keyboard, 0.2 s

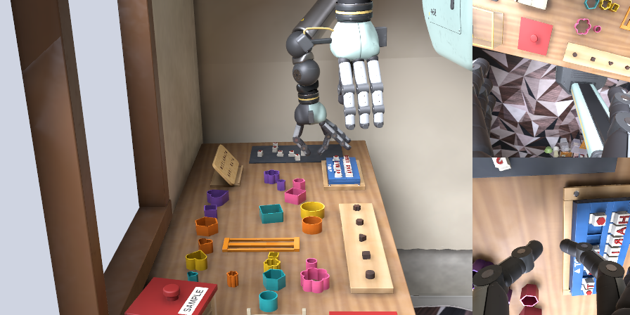R 194 659 1899, 8 100 1, 100 -8 -5, 19, tips 0 -19 145, 23 102 129, 0 17 147, -23 97 134. L 183 317 1127, 0 100 0, -8 0 100, 126, tips 0 76 145, 23 -74 147, 0 -74 147, -23 -74 147. Base. Camera 726, -2 33 94, 100 5 0

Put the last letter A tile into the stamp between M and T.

R> a20 w46 q1 x1
